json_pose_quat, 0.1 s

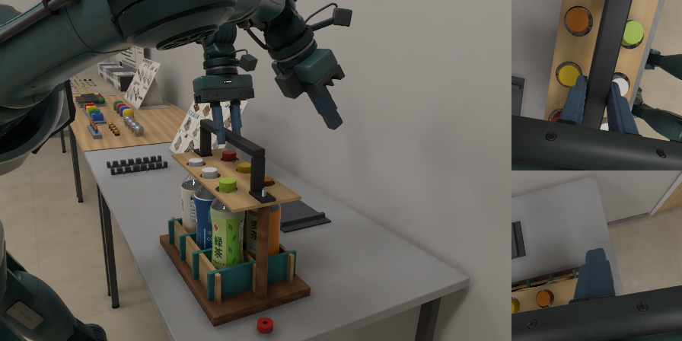R 527 -268 1114, 57 -6 -82, -3 -100 5, 0. L 442 -50 1039, 0 -28 -96, -100 -2 0, 23. Base. Camera 107 -806 1262, 44 83 -33, 89 -46 2
{"right": {"position": [0.527, -0.268, 1.114], "rotation": [0.027, 0.955, -0.006, 0.296], "gripper": 0.000}, "left": {"position": [0.442, -0.050, 1.039], "rotation": [0.100, 0.706, -0.694, 0.100], "gripper": 0.023}, "base": [0.000, 0.000, 0.000]}

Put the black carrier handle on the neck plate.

{"left": {"position": [0.442, -0.051, 1.038], "rotation": [0.096, 0.706, -0.695, 0.095], "gripper": 0.040}}
